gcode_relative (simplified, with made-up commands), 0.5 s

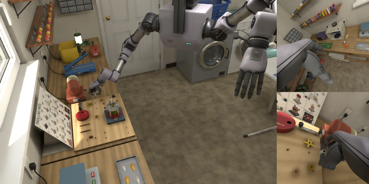R 295 -607 75, 2 -3 -100, 35 -94 4, 2, tips 16 33 108, 22 57 109, 5 44 67, -12 42 58, -27 38 54. L 592 425 635, 0 0 -100, -100 0 0, 96, tips 15 12 123, 26 -105 124, 5 -106 125, -16 -106 122, -40 -102 103. Base. Camera 1357 447 1127, -69 -42 -59, -48 88 -7

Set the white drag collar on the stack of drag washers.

T1 G91 G1 X32.0 Y87.0 Z57.0 A0.2 B0.1 C12.0 S0.0
T1 M100 (middle) 0.0 1.0 -0.8
T1 M100 (little) -0.1 1.0 -1.1
